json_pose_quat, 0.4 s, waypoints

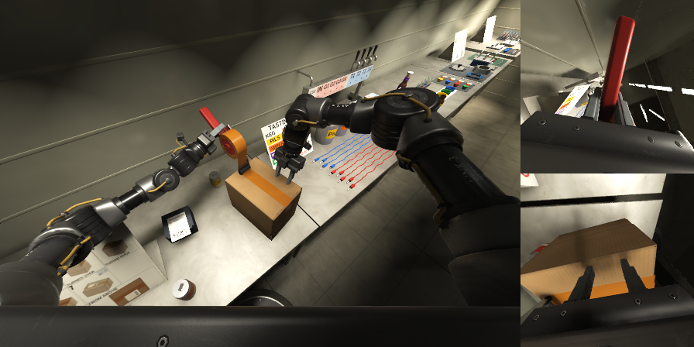R 569 -93 232, -15 14 -98, -68 -73 0, 48. L 719 162 363, 83 -55 12, -39 -41 82, 22. Base. Head 0 50. Camera 124 1 786, 64 0 -76, 0 -100 0
{"right": {"position": [0.569, -0.093, 0.232], "rotation": [0.039, -0.925, 0.365, 0.096], "gripper": 0.048}, "left": {"position": [0.719, 0.162, 0.363], "rotation": [0.527, 0.649, 0.130, 0.533], "gripper": 0.022}, "base": [0.000, 0.000, 0.000], "head": [0.001, 0.873]}

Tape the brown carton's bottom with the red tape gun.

{"right": {"position": [0.569, -0.093, 0.223], "rotation": [0.039, -0.925, 0.364, 0.097]}, "left": {"position": [0.755, 0.200, 0.341], "rotation": [0.543, 0.648, 0.170, 0.506], "gripper": 0.000}, "head": [-0.001, 0.873]}
